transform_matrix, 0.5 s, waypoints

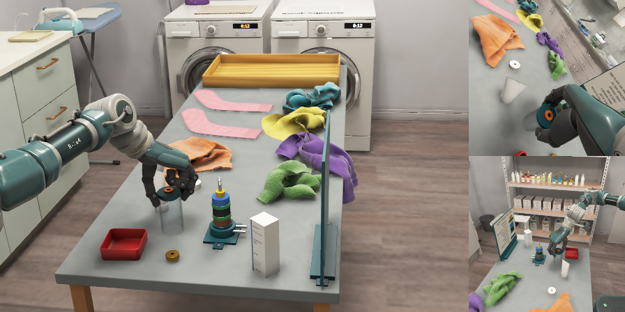R 508 -74 77, 0 -1 -100, 85 53 -1, 40, tips 15 19 124, 24 73 125, 6 74 125, -10 43 56, -22 42 51. Base. Camera 654 -1122 629, -1 91 -41, 100 -1 -5
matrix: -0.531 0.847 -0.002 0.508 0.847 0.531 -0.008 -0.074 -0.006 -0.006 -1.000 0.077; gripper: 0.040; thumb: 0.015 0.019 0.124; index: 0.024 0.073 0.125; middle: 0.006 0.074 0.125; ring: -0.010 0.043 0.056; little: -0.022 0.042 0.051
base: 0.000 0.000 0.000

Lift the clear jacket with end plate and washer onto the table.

matrix: -0.531 0.847 -0.003 0.509 0.847 0.531 -0.010 -0.074 -0.006 -0.008 -1.000 0.080; gripper: 0.049; thumb: 0.015 0.013 0.124; index: 0.024 0.079 0.125; middle: 0.006 0.079 0.125; ring: -0.010 0.042 0.058; little: -0.022 0.041 0.052
